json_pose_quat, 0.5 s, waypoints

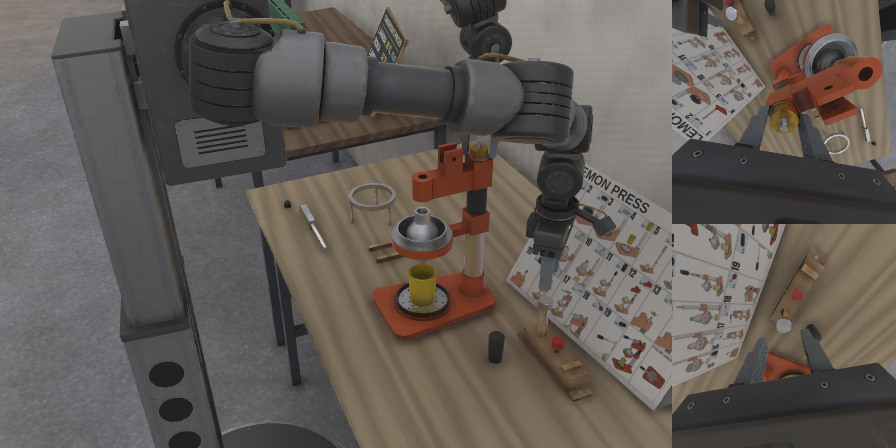R 580 -165 181, 0 -1 -100, -64 -77 0, 45. L 519 25 350, 0 0 -100, -83 56 0, 41. Base. Camera 24 -1080 973, 16 82 -54, 97 -23 -6
{"right": {"position": [0.580, -0.165, 0.181], "rotation": [0.002, 0.940, -0.341, 0.002], "gripper": 0.045}, "left": {"position": [0.519, 0.025, 0.350], "rotation": [0.001, 0.471, -0.882, 0.000], "gripper": 0.041}, "base": [0.000, 0.000, 0.000]}

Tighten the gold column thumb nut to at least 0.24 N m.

{"left": {"position": [0.519, 0.026, 0.350], "rotation": [0.002, 0.636, -0.772, 0.000]}}
